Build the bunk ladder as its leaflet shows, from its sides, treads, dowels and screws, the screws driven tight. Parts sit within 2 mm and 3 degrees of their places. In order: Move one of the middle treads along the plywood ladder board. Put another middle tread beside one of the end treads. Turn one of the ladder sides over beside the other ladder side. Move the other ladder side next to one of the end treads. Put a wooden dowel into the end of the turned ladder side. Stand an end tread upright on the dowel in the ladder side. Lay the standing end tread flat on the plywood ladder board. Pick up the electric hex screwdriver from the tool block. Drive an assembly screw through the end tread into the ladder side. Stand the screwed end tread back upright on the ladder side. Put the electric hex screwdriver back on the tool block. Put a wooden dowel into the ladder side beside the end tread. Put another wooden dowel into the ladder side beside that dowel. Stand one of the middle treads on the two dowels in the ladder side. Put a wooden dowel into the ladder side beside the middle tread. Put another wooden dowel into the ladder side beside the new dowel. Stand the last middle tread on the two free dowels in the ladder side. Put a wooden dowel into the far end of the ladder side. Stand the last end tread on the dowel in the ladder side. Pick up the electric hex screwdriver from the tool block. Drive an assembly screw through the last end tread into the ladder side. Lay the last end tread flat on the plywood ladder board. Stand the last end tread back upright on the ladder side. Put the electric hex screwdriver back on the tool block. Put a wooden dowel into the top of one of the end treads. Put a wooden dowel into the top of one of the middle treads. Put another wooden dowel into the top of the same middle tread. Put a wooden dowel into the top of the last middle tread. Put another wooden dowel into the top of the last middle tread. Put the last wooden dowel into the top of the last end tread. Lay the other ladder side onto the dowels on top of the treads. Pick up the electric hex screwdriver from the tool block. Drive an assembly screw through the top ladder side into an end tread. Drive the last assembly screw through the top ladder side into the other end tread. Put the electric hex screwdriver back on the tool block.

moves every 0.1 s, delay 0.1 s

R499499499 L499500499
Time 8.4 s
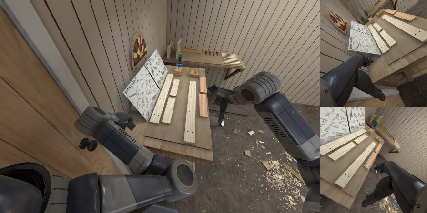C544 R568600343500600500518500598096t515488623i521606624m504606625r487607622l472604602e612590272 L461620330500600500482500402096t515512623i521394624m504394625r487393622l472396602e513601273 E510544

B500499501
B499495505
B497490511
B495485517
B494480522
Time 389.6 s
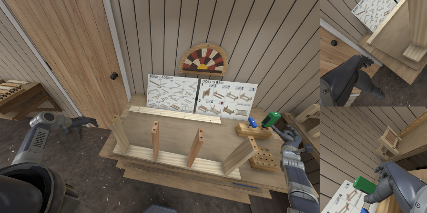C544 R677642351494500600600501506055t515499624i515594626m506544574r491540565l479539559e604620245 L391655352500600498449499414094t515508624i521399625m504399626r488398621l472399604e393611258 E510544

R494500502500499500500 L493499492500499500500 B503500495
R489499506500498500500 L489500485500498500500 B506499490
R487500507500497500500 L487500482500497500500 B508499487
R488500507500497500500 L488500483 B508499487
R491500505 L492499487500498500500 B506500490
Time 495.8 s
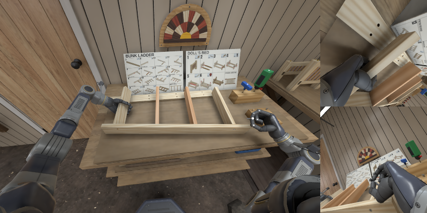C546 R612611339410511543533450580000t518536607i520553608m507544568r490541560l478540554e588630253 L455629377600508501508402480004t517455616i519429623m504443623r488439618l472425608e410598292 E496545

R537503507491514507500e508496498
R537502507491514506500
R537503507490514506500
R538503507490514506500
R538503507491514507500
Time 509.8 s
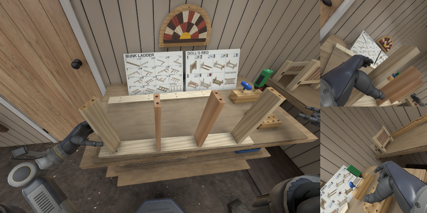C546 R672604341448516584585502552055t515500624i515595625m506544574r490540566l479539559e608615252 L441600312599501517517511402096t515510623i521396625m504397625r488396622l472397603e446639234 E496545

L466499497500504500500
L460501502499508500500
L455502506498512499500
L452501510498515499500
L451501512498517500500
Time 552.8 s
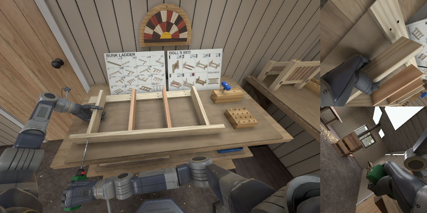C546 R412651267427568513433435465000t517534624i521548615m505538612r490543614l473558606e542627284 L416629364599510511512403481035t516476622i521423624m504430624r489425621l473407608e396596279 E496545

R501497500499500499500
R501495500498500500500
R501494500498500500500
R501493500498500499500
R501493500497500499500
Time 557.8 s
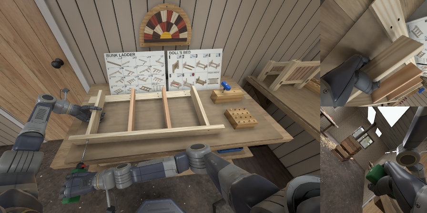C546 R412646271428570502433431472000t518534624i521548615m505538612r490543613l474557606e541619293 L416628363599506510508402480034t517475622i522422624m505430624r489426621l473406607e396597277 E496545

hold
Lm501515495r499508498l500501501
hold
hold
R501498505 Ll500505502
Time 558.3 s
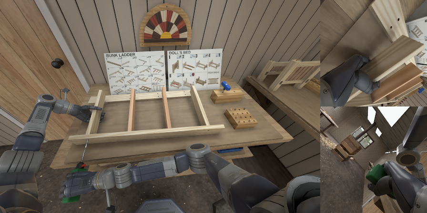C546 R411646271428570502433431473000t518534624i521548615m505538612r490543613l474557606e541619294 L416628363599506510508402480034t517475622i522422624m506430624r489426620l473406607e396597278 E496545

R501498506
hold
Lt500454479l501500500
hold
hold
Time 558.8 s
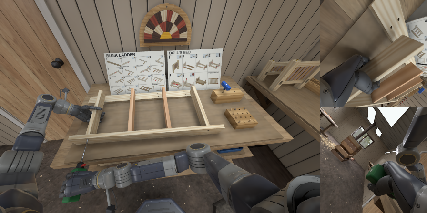C546 R411646271428570502433431473000t518534624i521548615m505538612r490543613l474557606e541619294 L416628363599506510508402480034t517475622i522422624m506430624r488426620l474405607e396597278 E496545

R501498506
hold
hold
R500498506
hold
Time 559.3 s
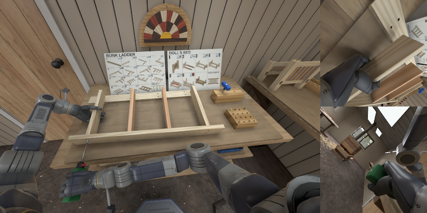C546 R411646271428570502433432472000t518534624i521548615m505538612r490543613l474557606e541619294 L416628363599506510508402480034t517475622i522422624m506430624r488426620l474405607e396597278 E496545

R501498506
R501498506 L501498495
hold
hold
hold
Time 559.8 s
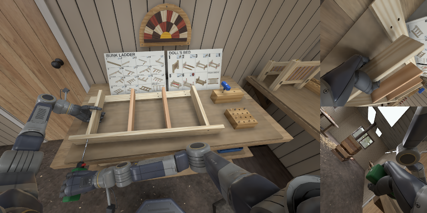C546 R411646272428570502433431472000t518534624i521548615m505538612r490543613l474557606e541619294 L416628363599506510508402480034t517474622i522422624m506430624r488426620l474405607e396597278 E496545

R501498507
hold
Lm499512496r501507499l499501500
R500498507
hold
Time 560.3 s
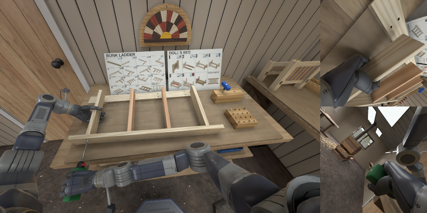C546 R411646272429570502433432472000t518534624i521549615m505538612r490543613l474557606e541618295 L416628363599506509508402480033t517474622i522422624m505431623r489427620l474404606e396597278 E496545

hold
R501498507
hold
Li498530492m500512496l500502501
R501498507
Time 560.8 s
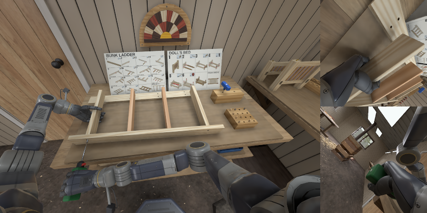C546 R411646272428570502433431472000t518534624i521549615m505538612r490543613l474557606e541618295 L416628363599506509508402480033t517474622i521422624m505431623r489427620l474404607e396597278 E496545

hold
hold
hold
R501498508
hold
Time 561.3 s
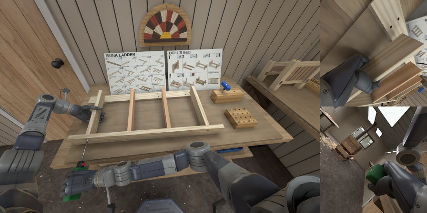C546 R411646272429570502433432472000t518534624i521548615m505538612r490543613l474557606e541618295 L416628363599505509507402480032t517474622i520422623m505432623r489427620l474404607e396597278 E496545

hold
hold
hold
hold
R501498507
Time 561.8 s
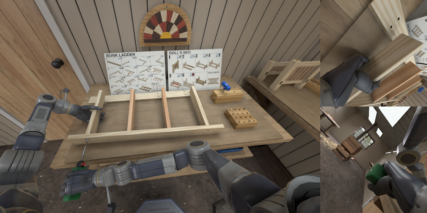C546 R411646272429570502432432471000t518534624i521549615m505538612r490543613l474557606e540617296 L416628363599505509507402480032t518474622i520422623m505432623r489427620l473404607e396597278 E496545

Lt498455478i501530493l499501501
hold
R501498507
hold
hold
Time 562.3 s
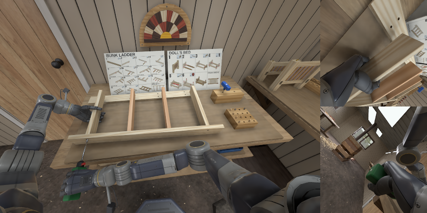C546 R411646272428570501433431472000t518534624i521549615m505538612r490543613l474557606e540617295 L416628363599505509507402480032t517474622i521422623m506432623r489427620l474404606e396597278 E496545

L500498495500499500500
L500498495500499499500
hold
L500498496500500498500
hold
L500498495500499498500
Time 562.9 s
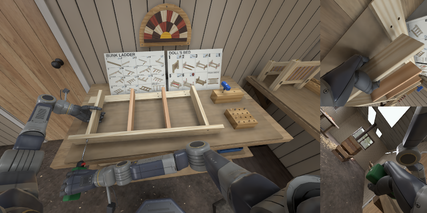C546 R411646272428570501433431472000t518534624i521549615m505538612r490543613l474557606e540617295 L416628363600503509504402480032t517474622i521422623m506432623r489427620l474403606e396597279 E496545

L499498495501499497500
hold
L499498495500500497500
Lm500509497l499503501
L499498496500499497500
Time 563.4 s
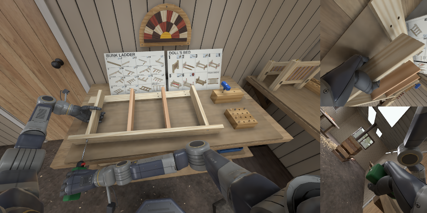C546 R411646272429570501433432472000t518534624i521549615m505538612r490543613l474557606e540617296 L416627363600499508501402480030t517474622i522423623m506434622r489427620l473403606e397596280 E496545

hold
L499498495501499497500
hold
Lm499507499l499504502
L499498496
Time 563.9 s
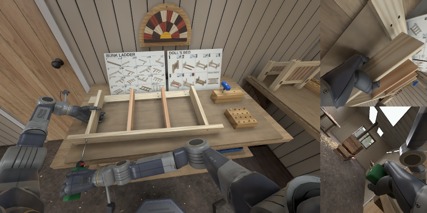C546 R411646272430571501431433471000t518534624i521549615m505538612r490543613l474557606e540616297 L416627362600496508498402480029t517474622i522424623m506435622r489429620l473404606e397596281 E496545

hold
hold
hold
R501497506498501503500
R501497505 L499499497
R501496505497501503500
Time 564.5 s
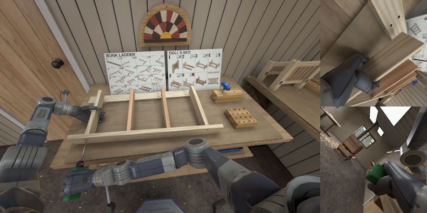C546 R411646273431572502430434471000t518534624i521549615m505538612r490543613l474557606e539615297 L416627362600496508497402480029t517473622i522424623m505435623r489429620l473404607e398596281 E496545

R501496504498501502500
R501496504498501502500 L499498497
R502497504498502499500
R503498504499502494500 L499498498
R503499504500503490500 Lr500505499l501503501
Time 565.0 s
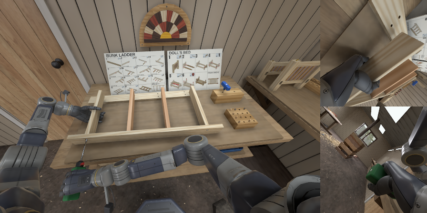C546 R412646272436577503426439472000t518534624i521549615m505538612r490543613l474557606e537610301 L416627363600495508497402480029t516473622i521424623m505435623r489429620l472404607e398596281 E496545

R504500505500503487500 L499498497
R504500504501503486500
R505500504501504485500
R505501504501504484500e471445511
R505501505501504483500e467440506
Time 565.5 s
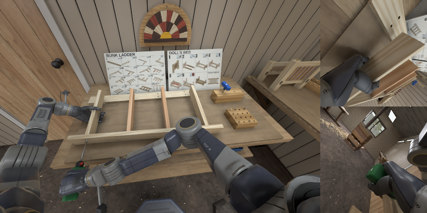C546 R414647273455589506413458473000t518535624i521548615m505538612r490543613l474557606e526589309 L416627363600495508497402479029t516473622i521424623m505435623r489429620l473403606e398596281 E496545

R505500505501504485500e471446501
R504499505501504489500e478458498
Re487472498
L500497497500499500500
hold
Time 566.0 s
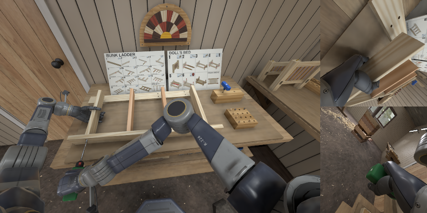C546 R415648273469595509407472474000t518535624i521548615m505538612r490543613l474557606e518575309 L416627363600495508496402479029t516473622i521424623m505435623r489429620l473403606e398596281 E496545

hold
hold
L499498497500500500500
hold
L500497497500499500500
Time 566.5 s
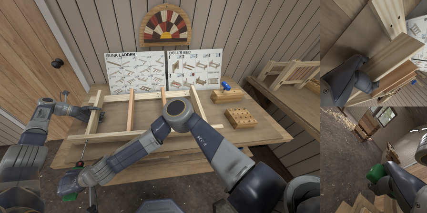C546 R415648273470595509407473474000t518535624i521548615m505538612r490543613l474557606e518574309 L416627363600494507495402479029t516473622i521424623m505435623r489429620l473403606e398595282 E496545

hold
hold
hold
R504499504501503493500 L499497497500499500500
R505500505501504489500 L499497497500499499500
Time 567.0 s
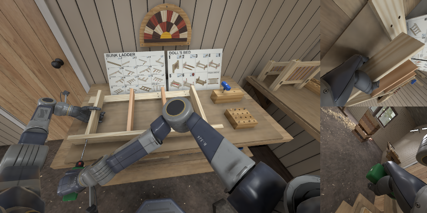C546 R416648273475596510406478474000t518535624i521548615m505538612r490543613l474557606e516571308 L415627363599492508494402480029t516473622i521424623m505435623r489429620l473403606e398596282 E496545

R503498505501504491500 L499496497501499499500
L499496497501500499500
R503498505500503497500 L500497497500500499500
R503499505500503497500 L500497497500499499500
L499497496500499498500
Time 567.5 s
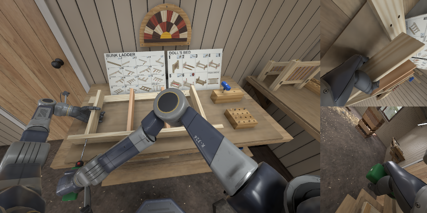C546 R416648273480598510405483475000t518535624i521548615m505538612r490543613l474557606e511562306 L415627363599489507491403479029t516473622i521424623m505435623r489429620l473403606e399595283 E496545

L499497496500500498500
hold
L499496497501499499500
hold
hold
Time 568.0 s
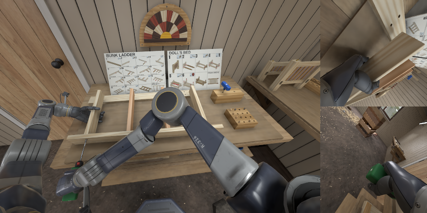C546 R417648273482598511404485475000t518535624i521548615m505538612r490543613l474557606e510561305 L415626362599486506488403479028t516473622i521424623m505436622r489429619l473403606e400593285 E496545

hold
hold
R501498506
R500498507499503502500 L500497496500499499500
R499498508 L499497495
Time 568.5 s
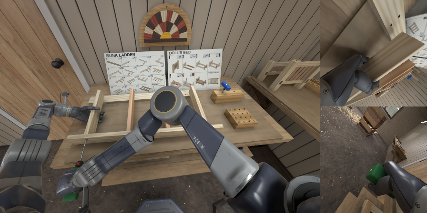C546 R417648273483598511404486475000t518535624i521548615m505538612r490543613l474557606e510560305 L415626362599486507487403479028t516473622i521425623m505436622r489429619l473403606e400593285 E496545

R499499509498503502500 L499497494501499499500m501505499l499503501
R499499510 L499497493501499498500
R499499512498504503500 L500497493
R499498513 L500498493500499498500t506453475m499508497r499504501l499505502
R501499514497503502500 L500498492
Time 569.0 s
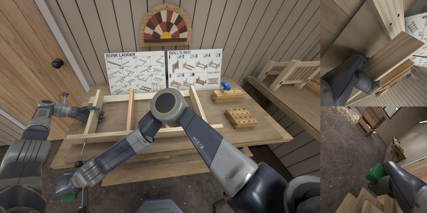C546 R416649273482598511404485477000t518535624i521549615m505538612r490542613l474557606e510562305 L415626362599484506486404478027t518473622i522425622m505437622r489430620l474403606e400594285 E496545

L499498492499499498500
R501499514 Lt502454475i498527494r500506499l498505502
R502500514 L499499494498498498500r500505499l498505502
Ri498486492 L499500494498498497500r500503500
R503500514i498486491
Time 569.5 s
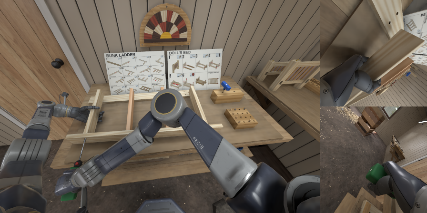C546 R415648274482598512404485477000t518535624i521549615m505538612r490542613l475557606e510562305 L415625361598482504483404476025t523472621i521425622m504439621r488431621l474405607e401593286 E496545

Ri498485490
L498499493497498498500r499501500l498505502
Ri498486491
L499500494496497497500
R502500514
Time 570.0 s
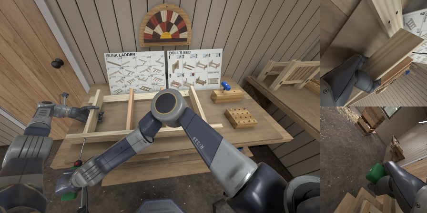C546 R415648274482598512404485477000t518535624i521548614m505538611r490542613l475557606e510562305 L415625361598480503481405476024t524472621i521426622m504440621r488431621l474405607e401592288 E496545

hold
L498499494497498499500
hold
hold
hold
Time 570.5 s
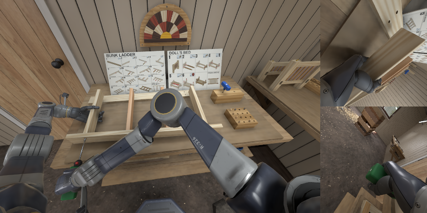C546 R415648275482598512404485477000t518535624i521548614m505538611r490542613l475556606e510562305 L415625361598479503480405476023t524471621i521426622m504441621r487431621l474405607e402591288 E496545

Li499525495r501500500
hold
hold
Lr500502500
hold
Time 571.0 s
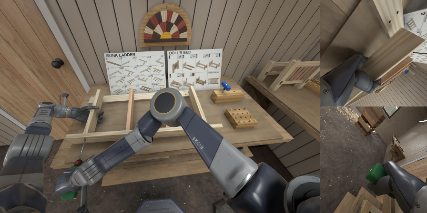C546 R415648275483598512404486477000t518535624i521548614m505538611r490542613l475556606e509561304 L415625361598479503481405476023t524471621i520426622m504441621r488430621l473405607e402591288 E496545

hold
Lr499499500
hold
R503499511495503502500
R502499511 Lr500502499
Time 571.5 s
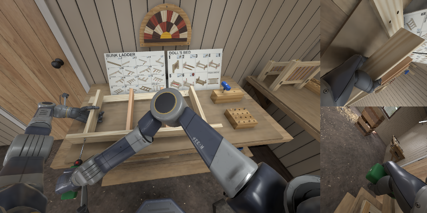C546 R415648275482598511404485478000t518535624i521548614m505538611r490542613l475557606e510562305 L415625361598479503480405476023t524471621i520426622m504441621r487430621l473405607e402591288 E496545

R502498511495503501500
R502498511495503502500
Lr500502500
R502499511
R502499511495502502500
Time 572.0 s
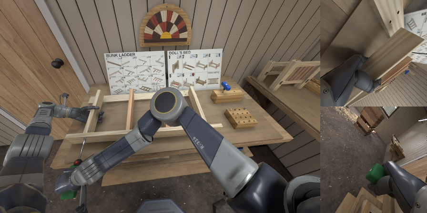C546 R415647275482598510404485479000t518535624i521548614m505538611r490542613l475557606e509561305 L415625361598479504480405477023t524471621i520426622m504441621r488432621l473405607e402591288 E496545

Lr500499500
R502500512
hold
Lr500502500
hold
R504500512
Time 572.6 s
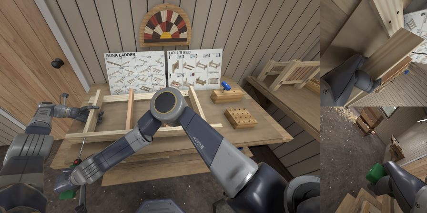C546 R414647275482598510404484479000t518535624i521548614m505538611r490542613l475556606e509561304 L415625361598479503480405477023t525471621i520426622m504441620r488432621l473405607e402591288 E496545

Lr500498500
hold
R504501512
Lr500504499
R504501513 Lr500507499
Lr500505499
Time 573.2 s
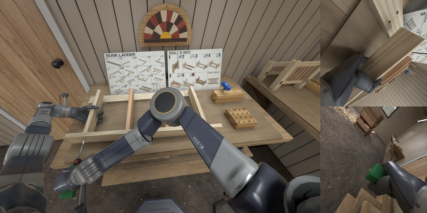C546 R414647275482598510404484479000t518535624i521548614m505538611r490542613l475556606e509561304 L415625361598479503480405476022t525471621i520426622m504441620r488433620l473405607e402591289 E496545

Lr500497501
Lt498456476r500494501
R504501513
Lr500502500
Lr500507499
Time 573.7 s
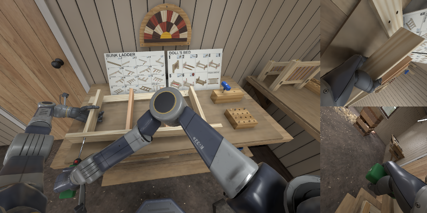C546 R414647275482598510403484479000t518535624i521548614m505538611r490542613l475556606e509561304 L415625361598479503480405476022t526471621i520426622m504442620r488429621l473406607e402591289 E496545

R505501513
Lr500498501
R505501513 Lr500495501
hold
R505501514
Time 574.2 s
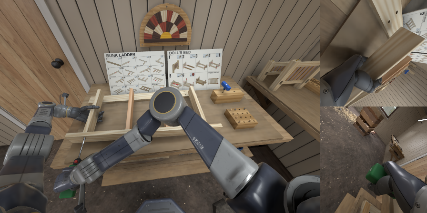C546 R414647275482598510403484479000t518535624i521548614m505538611r490542613l475556606e509560304 L415625361598479503480405476022t526471621i520426622m504442620r488429622l473406607e402591289 E496545

Lr500505499
Re503494502 Lr500507498
R506501514 Lr500504499
Lr500496501
hold
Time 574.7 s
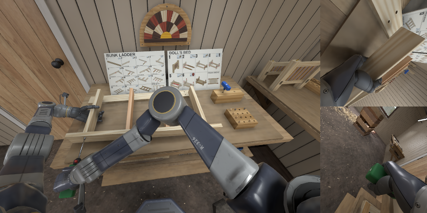C546 R414647276482598510403485479000t519535624i521548614m505538611r490542613l475556606e509560304 L415624361598479503480405476022t526471621i520427622m504442620r488432621l473406607e402591289 E496545

R505501514
Lr500503499
Lr500505499
hold
Lr499498500
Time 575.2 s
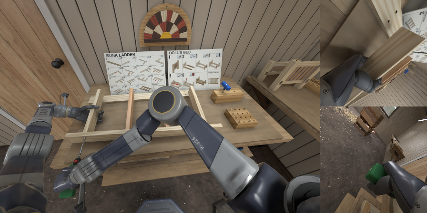C546 R414647276482598510403485479000t519535624i521548614m505538611r490542613l475556606e509559304 L415624361598479503480405476022t527471621i520427622m504442620r488433621l474406607e402590289 E496545

Lr499496501l499505502
hold
Lr500502500
hold
hold
R506502512 L498502494r500497500
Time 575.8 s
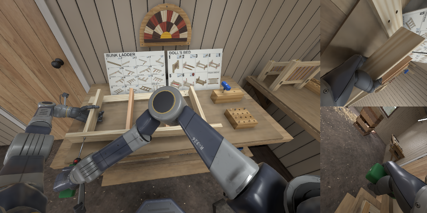C546 R413647276482598510403485479000t519535624i521548614m505538611r490542613l475556606e509559304 L415624361598478503480405476022t527471621i520427622m504442620r488432621l474406608e402591289 E496545

R506502510496502501500 L499502494
R506502509497501501500 L500502494497498500500
R505502507 L500502494498498500500r500505499l499504501
R503501506497501503500 L501501495r500508498
R503501505498501502500 L501501496
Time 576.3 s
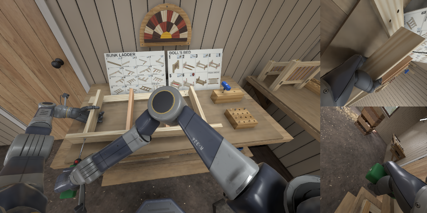C546 R415648275484598511403487478000t518535624i521548614m505538611r490542613l475556606e509559304 L416625360598478502479405476021t526471621i520428622m504442620r488433620l473406607e402592288 E496545

R502500503 L502500497499499500500m500501500r500495501l500505502
R502501501498501503500 L503499497
R501501500499501503500 L503499497499499501500
R501500498499501504500 Lm500502499r500504499
R500500498498500508500 L503498498500499502500r500508498l501504501
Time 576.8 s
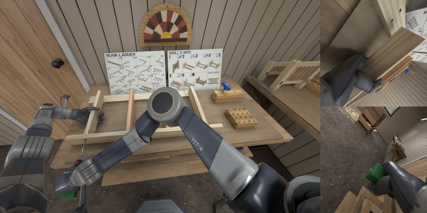C546 R415649275485598512403487478000t518535624i521548614m505538611r490542613l475556606e509561304 L416627360597478503479405476022t525471621i519428622m504442621r488428621l472406608e402593287 E496545

R499499499498499512500 L504497498500499503500
R499498499498499515500 L504497498500500504500r500496501
R498497499498499516500 L504497499500500504500r500492502l501505502
R498497499498499516500 L504497499499499505500
R498497498497498517500 L503497498499499505500t499455476i501522496m500501500r500503500
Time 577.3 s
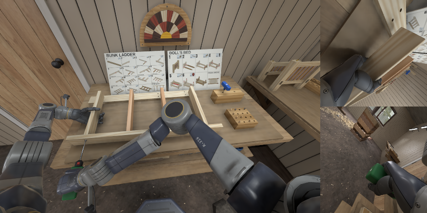C546 R413649274465593509408468476000t517535624i521548614m505538611r490542613l474556606e521583309 L416627360598480503481405476021t525472621i519428622m504443620r488429621l472406608e400596284 E496545

R498497499497498517500 L502498498500500505500r500508498l501503501
R498497499498499516500 L503498499500500506500
R499498500498499515500 Li500524495r500496501
R500498499498498513500 L502498499500499505500r500493502
R501498500498499509500
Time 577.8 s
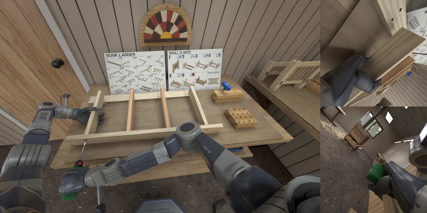C546 R410647274443582506420446473000t517535624i521548614m505538611r490542613l474556606e533605303 L417627360598482504484404476022t525472621i520428622m504442620r488431621l473406607e400597282 E496545

Lr500502499
Lr500508498
hold
Lr500500501
R501499501497500501500 Lr500493501
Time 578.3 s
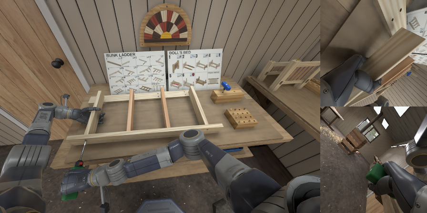C546 R410647274440580505423443473000t517535624i521548614m505538611r490542613l475556606e535608302 L417627360598482504484404476022t525472621i520428622m504442620r488434620l473406607e400597282 E496545

R502498502 L502498497500500504500
R502498503496500502500 L501497496r500497500
R502498504 L501497496499500503500t499455476r500508498
R501498506496499501500 L502498495
R501498508495499501500 L502498495500500502500
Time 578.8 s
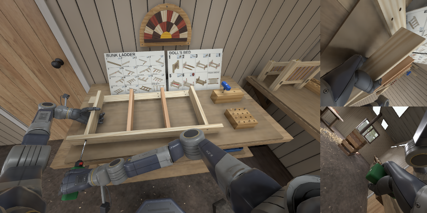C546 R410647273439579503423442473000t517535624i521548614m505538611r490542613l475556606e534607303 L417626359598481503482405476022t526472621i520428622m504442620r488432621l473406607e400597282 E496545

R501498509494499501500 L501498494t498455476r500495502l499504502
R501498510494499501500 L501498494499499502500
R501498511
L501500493l500506502
R501499512495499501500 L502500493499499502500
